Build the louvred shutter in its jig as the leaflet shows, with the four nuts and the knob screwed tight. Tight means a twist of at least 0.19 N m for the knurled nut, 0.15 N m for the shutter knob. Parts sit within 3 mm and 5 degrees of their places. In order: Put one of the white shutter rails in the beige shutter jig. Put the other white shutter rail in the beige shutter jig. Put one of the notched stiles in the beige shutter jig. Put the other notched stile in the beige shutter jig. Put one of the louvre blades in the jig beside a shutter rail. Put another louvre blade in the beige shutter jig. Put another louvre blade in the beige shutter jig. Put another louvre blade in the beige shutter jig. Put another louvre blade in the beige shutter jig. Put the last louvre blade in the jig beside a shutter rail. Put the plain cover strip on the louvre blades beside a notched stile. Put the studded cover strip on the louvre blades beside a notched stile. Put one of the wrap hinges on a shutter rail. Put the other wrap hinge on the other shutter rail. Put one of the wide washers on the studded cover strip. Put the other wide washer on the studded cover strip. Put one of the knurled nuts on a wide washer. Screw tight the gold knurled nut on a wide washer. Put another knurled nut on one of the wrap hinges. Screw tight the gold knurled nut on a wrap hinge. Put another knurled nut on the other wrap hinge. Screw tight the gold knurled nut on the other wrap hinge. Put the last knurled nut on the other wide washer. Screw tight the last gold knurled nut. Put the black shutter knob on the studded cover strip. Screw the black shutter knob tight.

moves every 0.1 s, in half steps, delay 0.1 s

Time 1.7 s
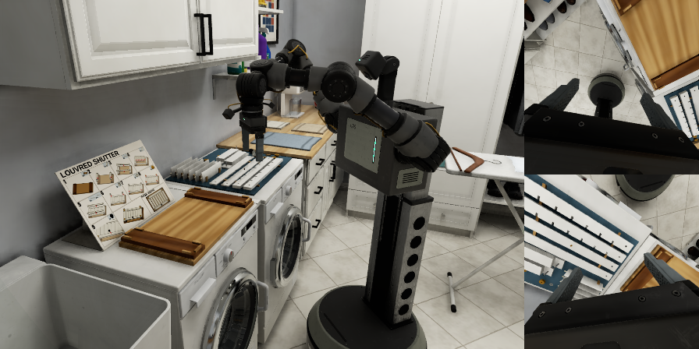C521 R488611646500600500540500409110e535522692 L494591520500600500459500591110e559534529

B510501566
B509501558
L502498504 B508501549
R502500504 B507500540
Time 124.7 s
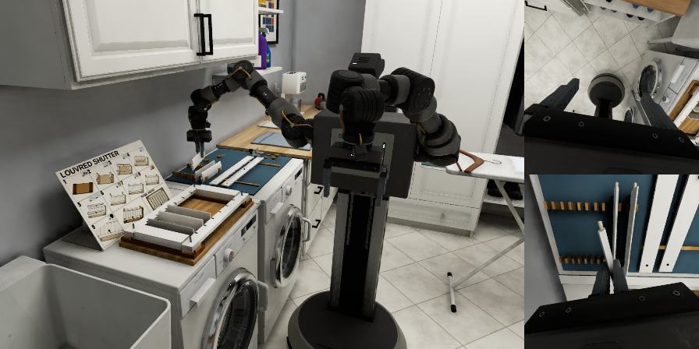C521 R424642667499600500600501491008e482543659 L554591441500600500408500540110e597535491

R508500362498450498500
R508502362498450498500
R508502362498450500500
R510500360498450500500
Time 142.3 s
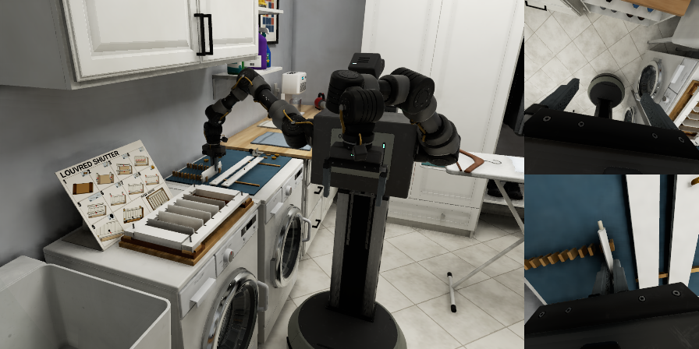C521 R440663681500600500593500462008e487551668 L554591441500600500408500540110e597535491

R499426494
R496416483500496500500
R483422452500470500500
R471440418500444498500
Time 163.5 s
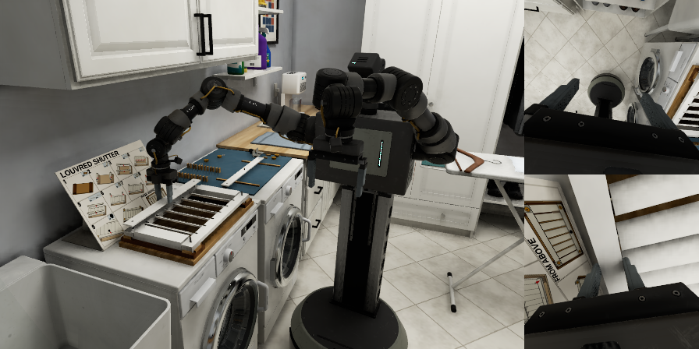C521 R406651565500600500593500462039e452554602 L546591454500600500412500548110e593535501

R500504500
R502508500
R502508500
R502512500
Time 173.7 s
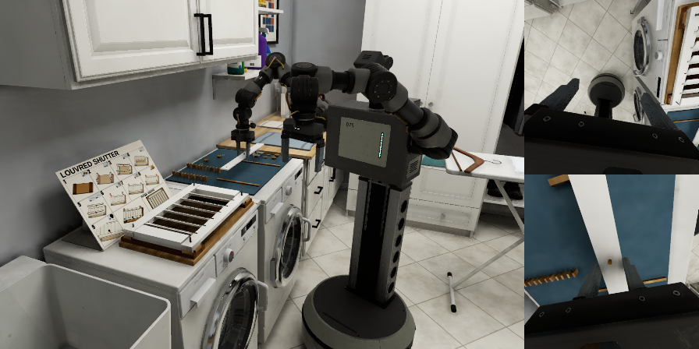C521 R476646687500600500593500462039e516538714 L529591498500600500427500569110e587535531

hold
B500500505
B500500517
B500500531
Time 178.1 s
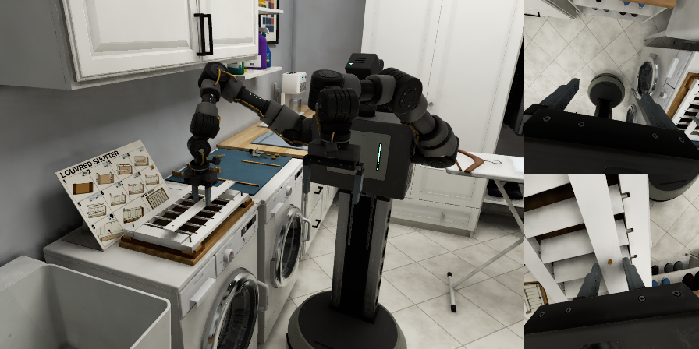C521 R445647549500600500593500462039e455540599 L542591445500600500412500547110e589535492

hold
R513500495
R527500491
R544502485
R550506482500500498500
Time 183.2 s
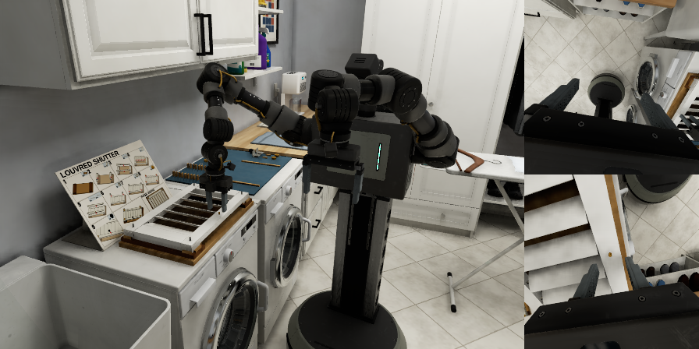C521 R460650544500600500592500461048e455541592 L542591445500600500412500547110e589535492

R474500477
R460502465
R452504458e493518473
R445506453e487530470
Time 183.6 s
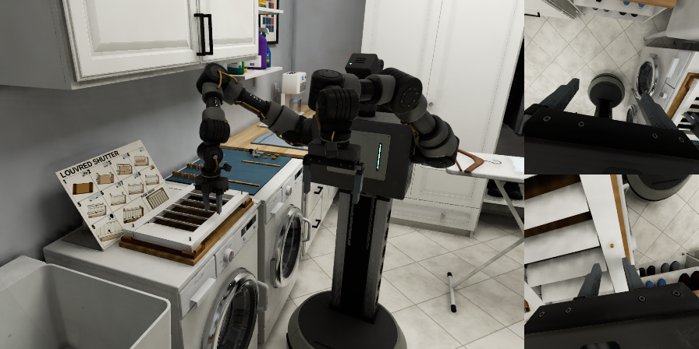C521 R455650540500600500592500462031e455541589 L542591445500600500412500547110e589535492

R441508451e490528463
R443512451
R451516456500498502500
R460520463
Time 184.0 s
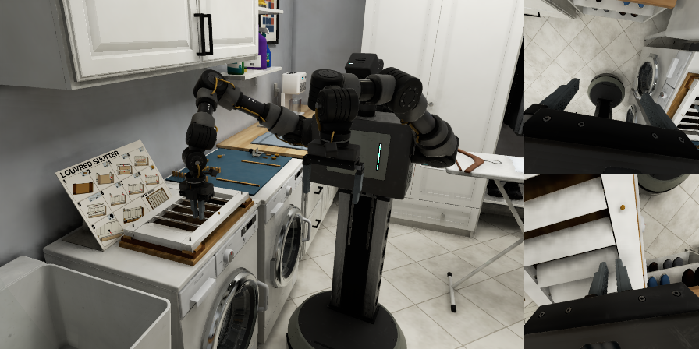C521 R444652530501600500592499462015e453546581 L542591445500600500412500548110e589535491

R469522472
R480522484
R489520493
R496514498
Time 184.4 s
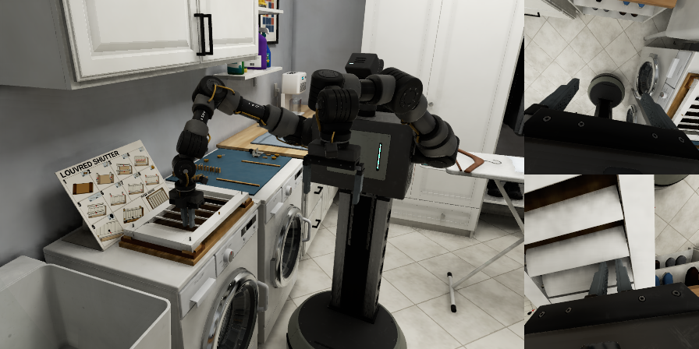C521 R437656524500600500593500462015e453551574 L542591445500600500412500547110e589535491

R500508498
R500504498
R500504500
R500504500
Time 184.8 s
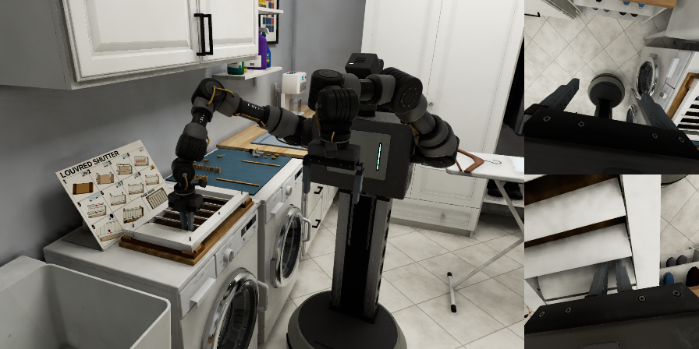C521 R436658523500600500593500462015e453552573 L542591445500600500412500547110e589535491

R500504502
R500502500
hold
hold
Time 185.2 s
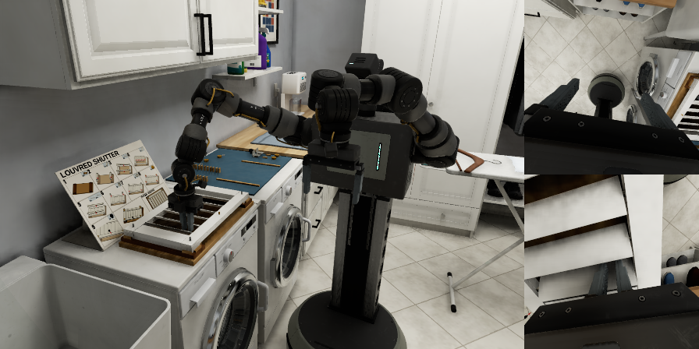C521 R436659523500600500593500462015e452553573 L542591445500600500412500547110e589535491

hold
R500492500
R500484498
R498480496
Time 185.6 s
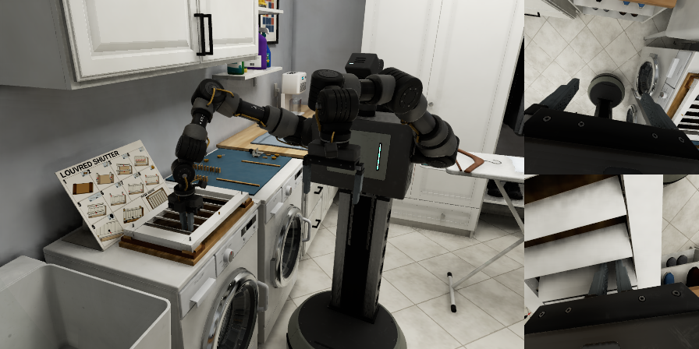C521 R436659523500600500593500462015e453552573 L542591445500600500412500547110e589535491

R497482492
R496488485
R494496481
R492500479
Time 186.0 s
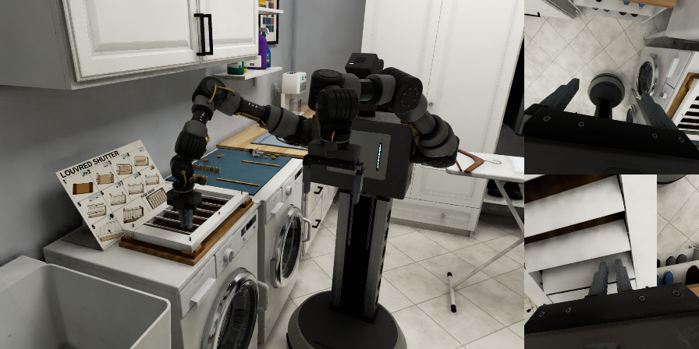C521 R435655522500600500593500462015e454551572 L542591445500600500412500547110e589535491

R492500481
R494498483
R496500485
R496500485
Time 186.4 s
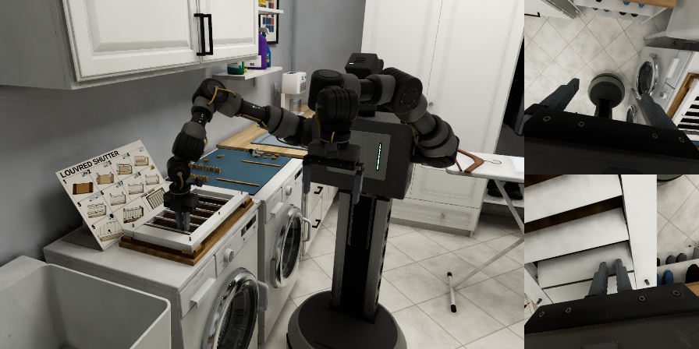C521 R434655518500600500593500462015e455552568 L542591445500600500412500547110e589535491

R495500487
R495498491
R497498494
R498496498
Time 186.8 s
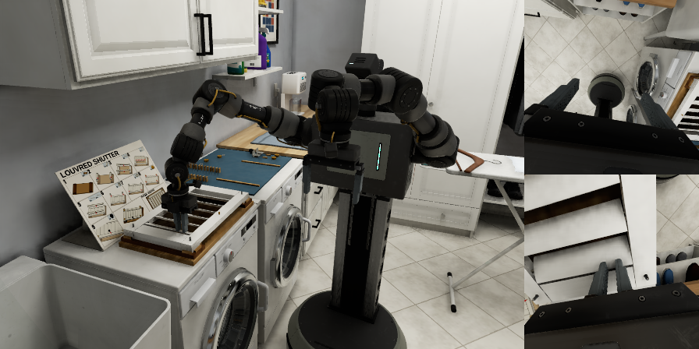C521 R433655515500600500593500462015e455552566 L542591445500600500412500547110e589535491

R500490500
R502478502
R502470502
R502476502
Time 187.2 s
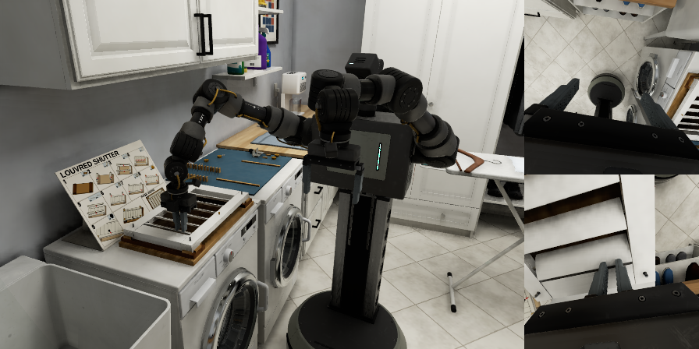C521 R433653515500600500593500462015e456551566 L542591445500600500412500547110e589535491

hold
hold
hold
hold
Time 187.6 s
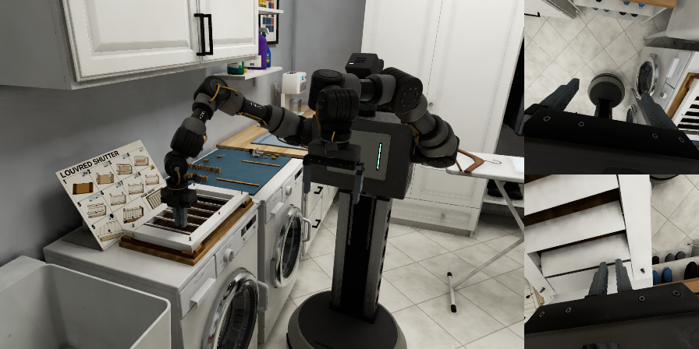C521 R433650515500600500593500462015e456549567 L542591445500600500412500547110e589535491

R502492520
R501486544
R500484570
R500490589
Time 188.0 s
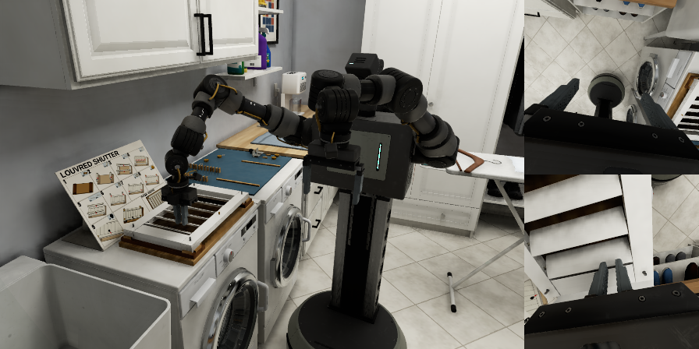C521 R433649519500600500593500462015e455548571 L542591445500600500412500547110e589535491

R500494607
R500498621
R499498629
R499498635
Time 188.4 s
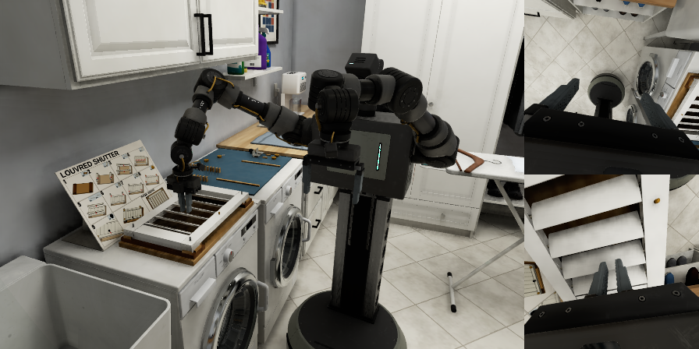C521 R433648540500600500593500462015e452546591 L542591445500600500412500548110e589535491

R500498637
R501500635
R501500635e519524629
R501500633e531516618
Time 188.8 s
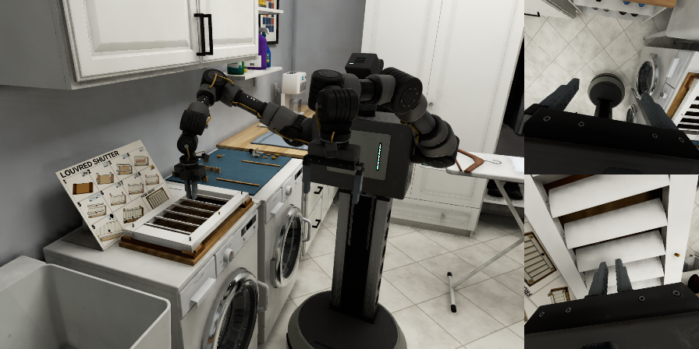C521 R433647567500600499593500462015e452549620 L542591445500600500412500548110e589535491

R501500635e544502610
R498498637e556482595
R498498639
R500496639
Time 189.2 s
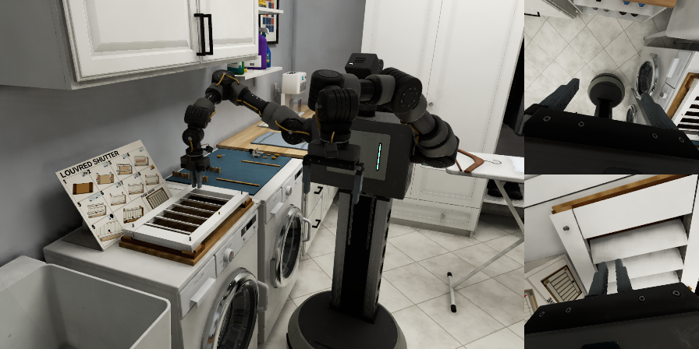C521 R433648594500600499593500463015e460550643 L542591445500600500412500547110e589535492

R500498639
R499498635
R498498637
R499498635
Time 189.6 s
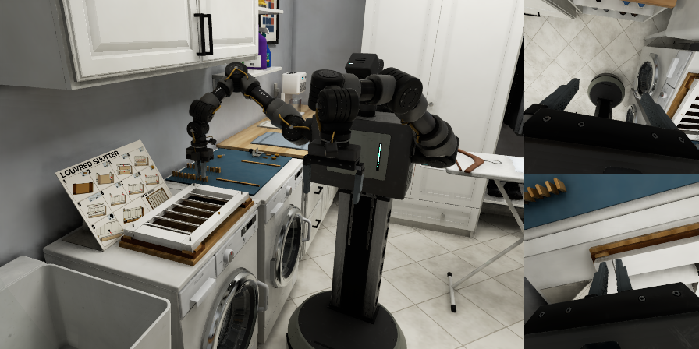C521 R433648622500600499593500462015e473544656 L542591445500600500412500547110e589535491

R501498635
R501498635502500500500
R503498633
R503500635
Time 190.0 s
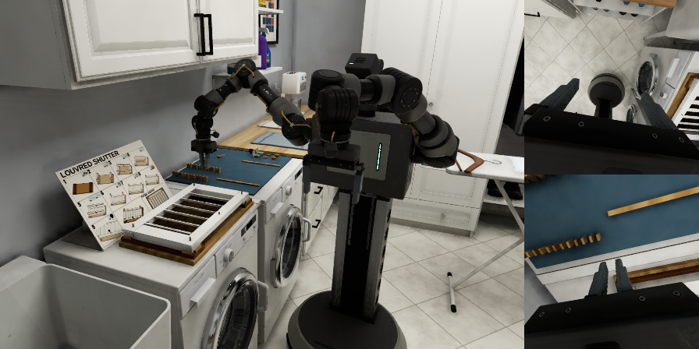C521 R433648649500600499593500462015e484542664 L542591445500600500412500547110e589535492

R507500634
R511500634
R517498633
R525498632
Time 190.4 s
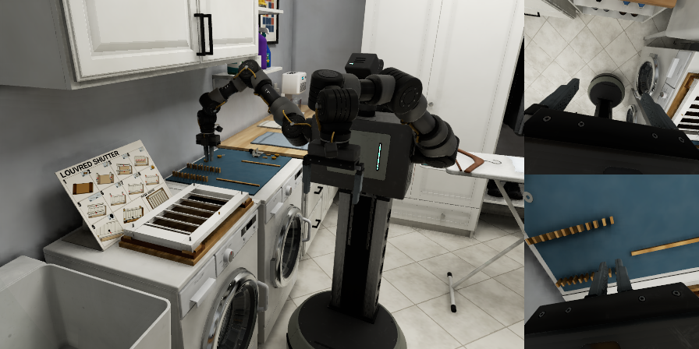C521 R435648677500600499593499462015e488543668 L542591445500600500412500547110e589535491

R534498629
R542498626
R555500621
R565500616
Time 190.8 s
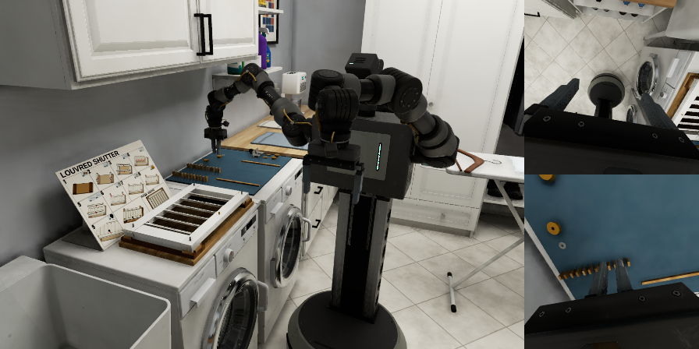C521 R441647703500600499593499462015e492547673 L542591445500600500412500547110e589535491

R576498609
R583498604
R592498597
R594500591
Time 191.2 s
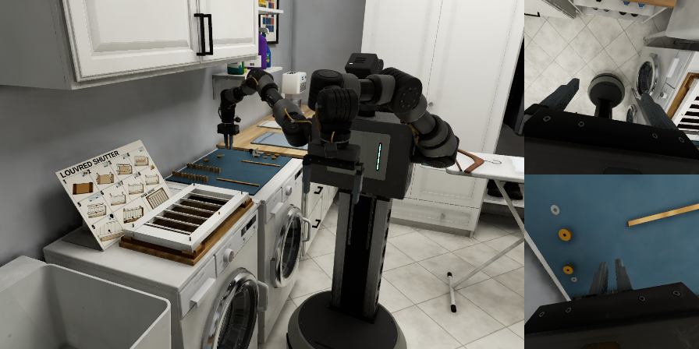C521 R456648726500600499593500462015e498552679 L542591445500600500412500547110e589535492

R595502585
R592504577
R581508566
R566512552
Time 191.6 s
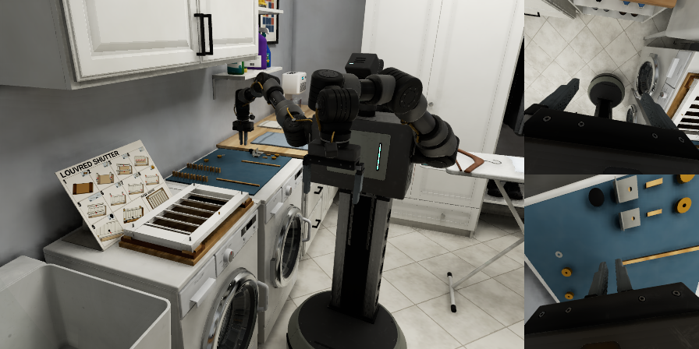C521 R475648744500600499593500462015e506557685 L542591445500600500412500547110e589535491

R548518536
R531520524
R515514512
R506506505
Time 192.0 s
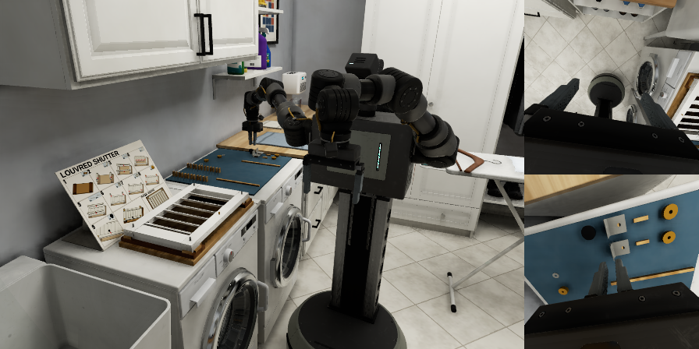C521 R486651752500600499593500462015e510563688 L542591445500600500412500547110e589535491

hold
hold
hold
R500510500
R500524500e501522506
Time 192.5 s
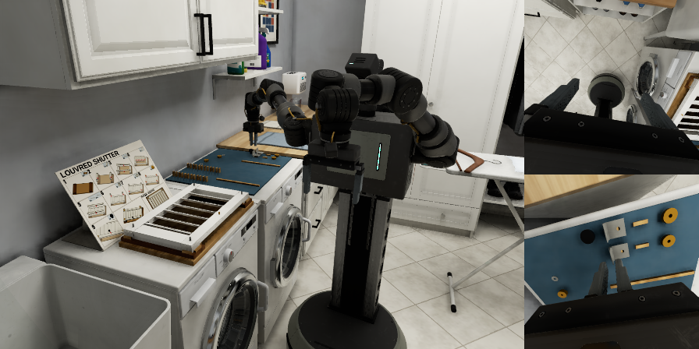C521 R487652753500600500593500462015e510564688 L542591445500600500412500547110e589535492

R500534500e501530508
R500536500e501534508
R502534500e501534508
R500528500
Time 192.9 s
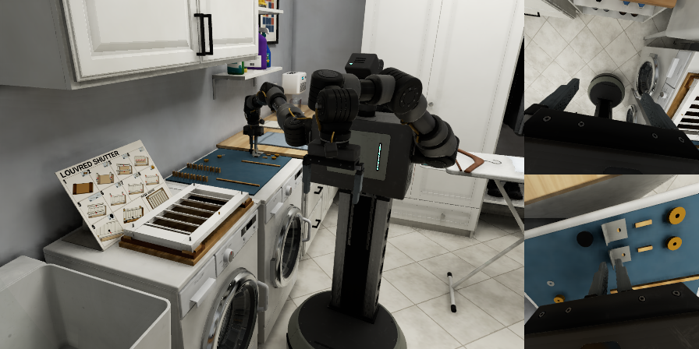C521 R487658753500600500593500462015e510570690 L542591445500600500412500547110e589535492

R500522500
R500516500
hold
R502502500
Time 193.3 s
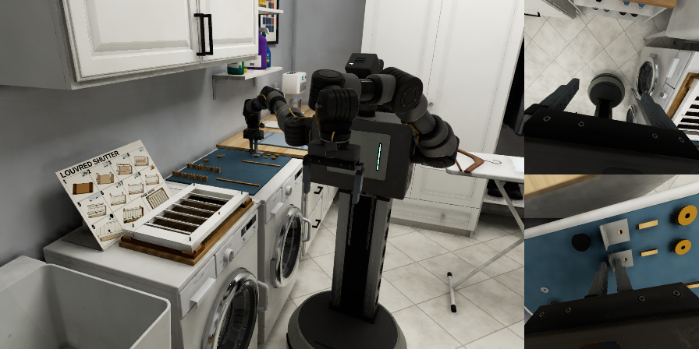C521 R487663753500600500593500462015e510574691 L542591445500600500412500547110e590534492

hold
R502500500500500500485
hold
hold
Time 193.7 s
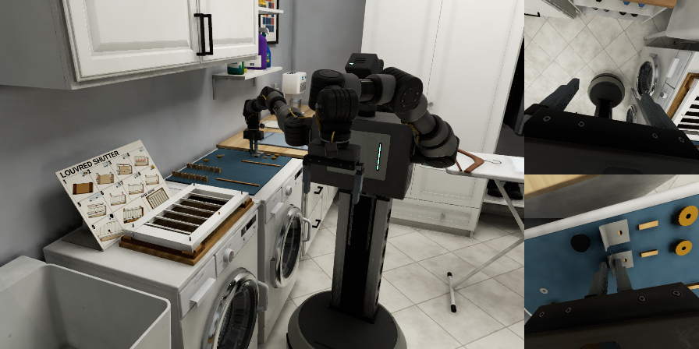C521 R487663753500600500593500462014e510574691 L542591445500600500412500547110e590534492

hold
hold
hold
R500480500
R500458500
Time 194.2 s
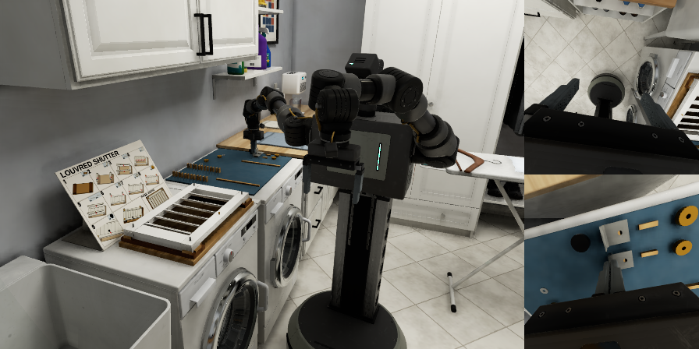C521 R487663753500600500593500462000e510574691 L542591445500600500412500547110e590534492

R500434498
R500422498
R502420500
R502432500
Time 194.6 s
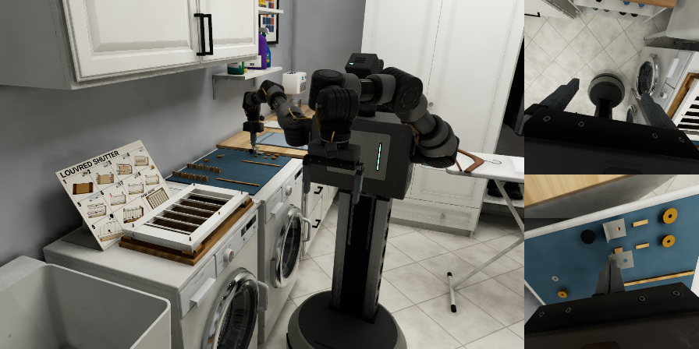C521 R487650753500600500593500462000e510566689 L542591445500600500412500547110e590534492

R500460500
R500486500
hold
R500500500
hold
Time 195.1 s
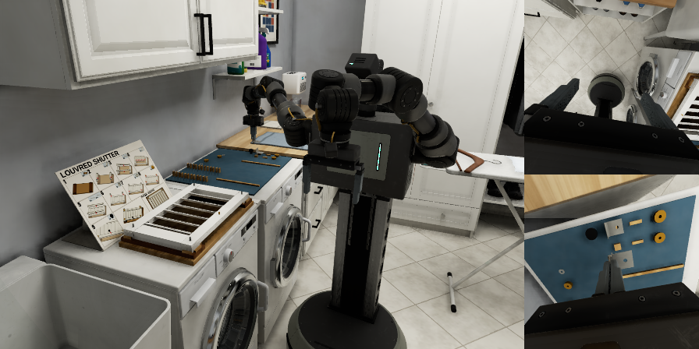C521 R487643753500600500593500462000e510561687 L542591445500600500412500547110e590534492

B504500502
B516500507
B533500512
B546500511
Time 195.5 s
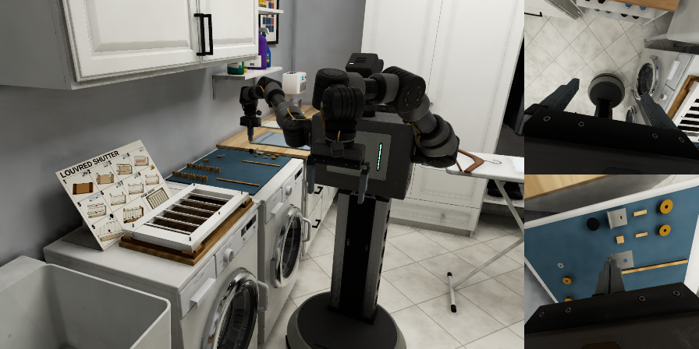C521 R481644747500600499594500465000e507561683 L545590441500600499411500545110e590534489

B553500512
B551500514
B543499512
B530499507
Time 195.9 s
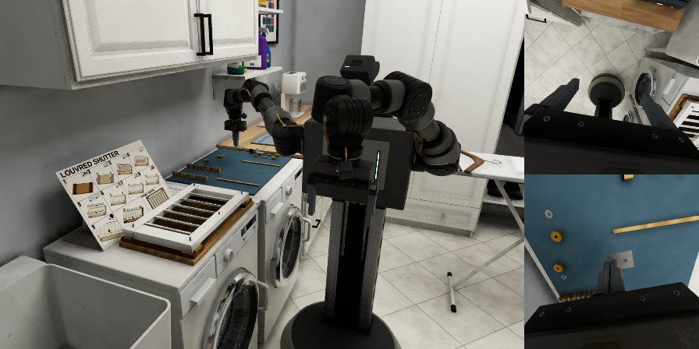C521 R462642719500600500595500470000e493561660 L542592417500600500408500540110e587535470

hold
hold
hold
hold
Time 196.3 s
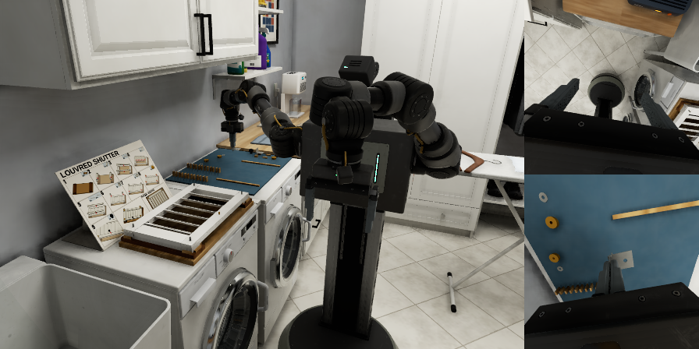C521 R461643715500600500595500470000e489561652 L541591413500600500408500540110e584535463

hold
hold
hold
hold
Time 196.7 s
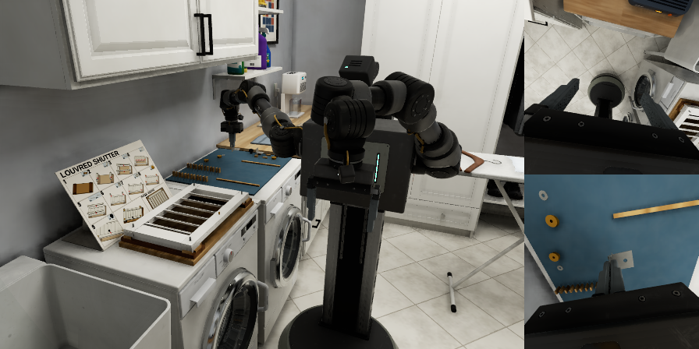C521 R460642714500600500596500470000e489561652 L541591412500600500408500540110e585534464

hold
hold
B500500500
B505500500
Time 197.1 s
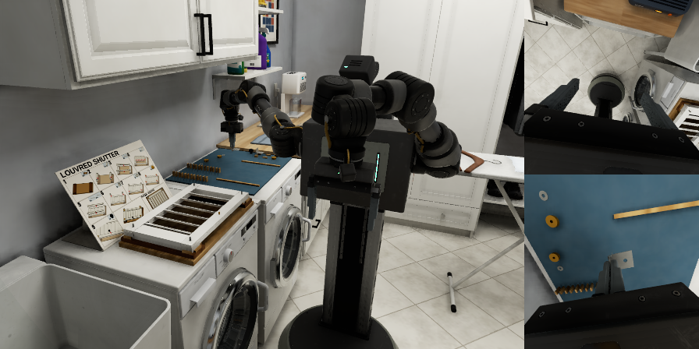C521 R460643715500600500596500470000e488561652 L542591413500600500408500540110e585534464

B516500500
B527500500
B527500500
B517500501
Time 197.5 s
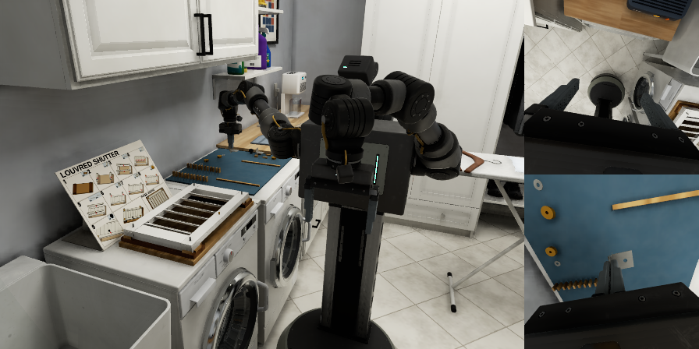C521 R458643709500600499595500470000e486561647 L539590407500600499408500540110e583534458

hold
hold
hold
hold
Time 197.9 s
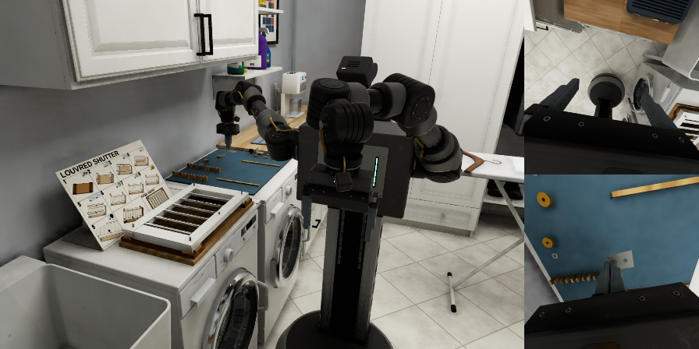C521 R456643706500600500596500470000e484561642 L538590404500600500408500539110e581535454

hold
hold
hold
hold
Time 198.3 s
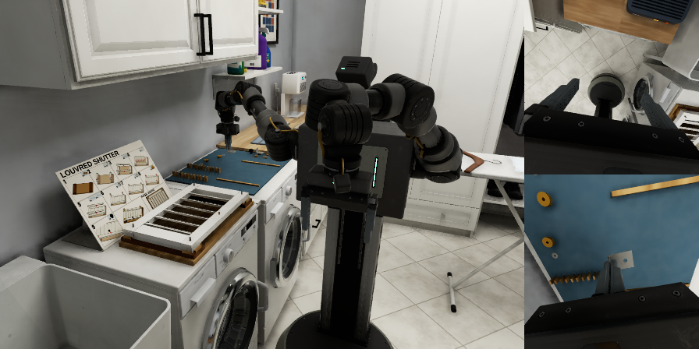C521 R456642705500600500596500471000e484561642 L538591403500600500408500539110e581535454

hold
hold
B497500500
B488500500
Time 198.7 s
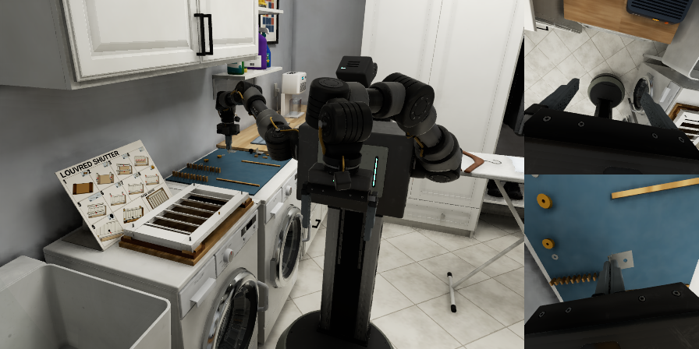C521 R456643706500600500596500470000e485561642 L538591404500600500408500540110e581534454

B476500500
B471500500
B479500499
hold
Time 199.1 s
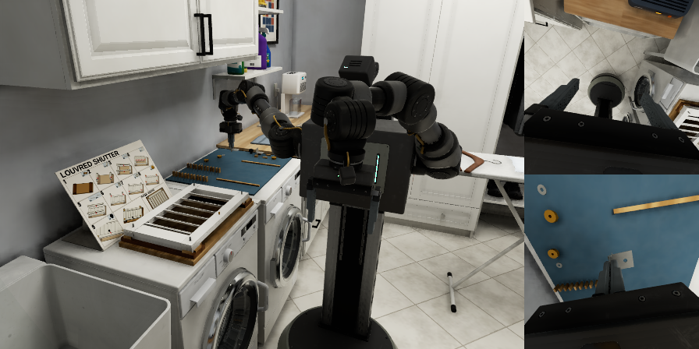C521 R460643714500600500596500471000e487561650 L542590413500600500408500539110e584535462

hold
hold
hold
hold
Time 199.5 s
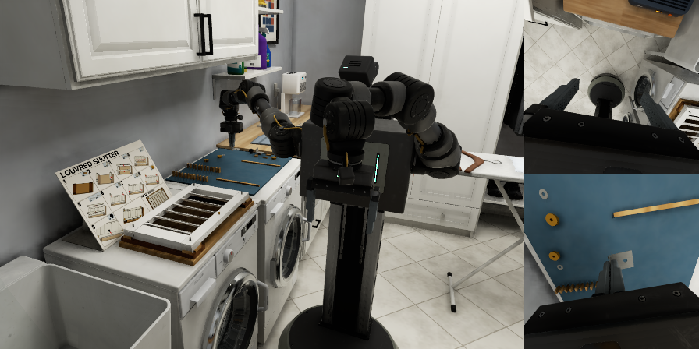C521 R459642714500600500596500470000e488561652 L541592412500600500408500540110e585535464

hold
hold
hold
hold
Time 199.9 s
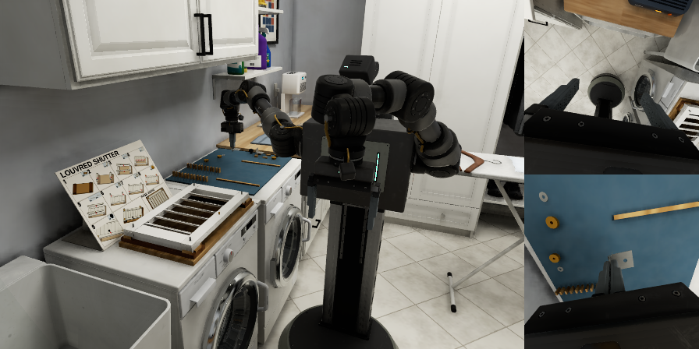C521 R460643715500600500595500470000e489561652 L542591413500600500408500540110e585534464

hold
R494482495
R482466486
R464460466
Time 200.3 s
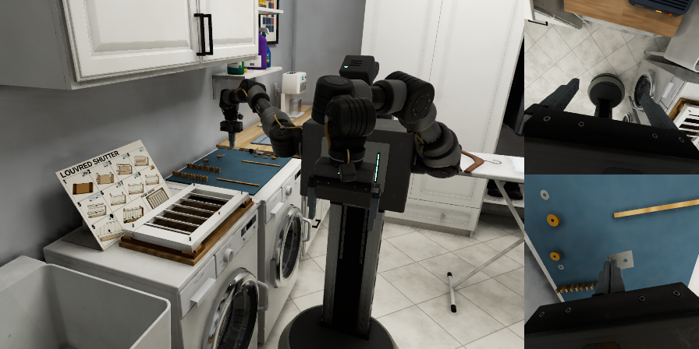C521 R459641714500600500596500470000e488560651 L542590413500600500408500540110e585534464

R446466447
R427476431500502500500
R416488422
R412496411
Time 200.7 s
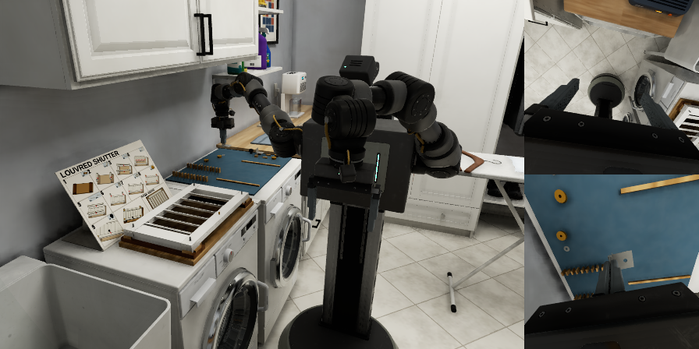C521 R447634703500600500595500469000e485553647 L542591413500600500408500540110e585534464

R412498405
R417498398
R426498393498502500500
R434500388
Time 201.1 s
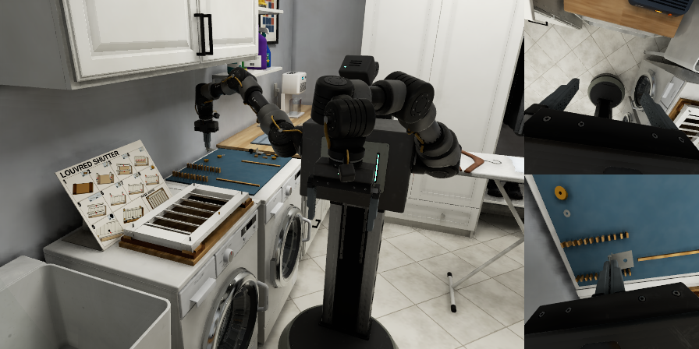C521 R429634684500600500595500469000e479548641 L541591413500600500408500540110e585534464

R443500385
R449498381500502502500
R456498378
R462498377
